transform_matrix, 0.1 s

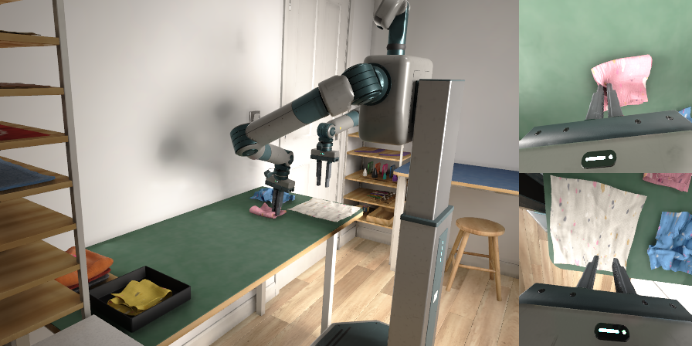R 426 -224 888, 0 1 -100, 100 2 0, 34. L 512 46 795, 13 -1 -99, 99 -3 13, 8. Base. Camera -464 1469 1396, 58 -78 -24, -80 -61 2
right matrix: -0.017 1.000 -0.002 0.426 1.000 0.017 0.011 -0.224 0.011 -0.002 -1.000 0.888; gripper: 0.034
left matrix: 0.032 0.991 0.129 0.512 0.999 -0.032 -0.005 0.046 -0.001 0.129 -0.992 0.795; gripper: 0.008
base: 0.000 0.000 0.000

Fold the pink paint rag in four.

left matrix: 0.024 0.990 0.140 0.514 1.000 -0.023 -0.006 0.047 -0.003 0.140 -0.990 0.802; gripper: 0.004
